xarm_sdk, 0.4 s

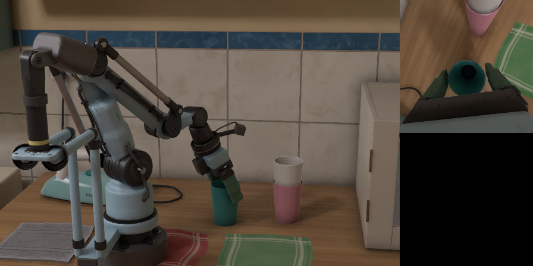R 185 208 83, 33 23 -92, 58 -82 0, 85. Camera 382 -1296 671, -16 95 -28, 99 17 -1
arm.set_servo_cartesian([185.5, 208.2, 82.5, 179.9, -23.5, 35.2])
arm.set_gripper_position(769)

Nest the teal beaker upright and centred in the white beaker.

arm.set_servo_cartesian([186.1, 209.2, 79.4, 179.9, -23.4, 35.2])
arm.set_gripper_position(714)
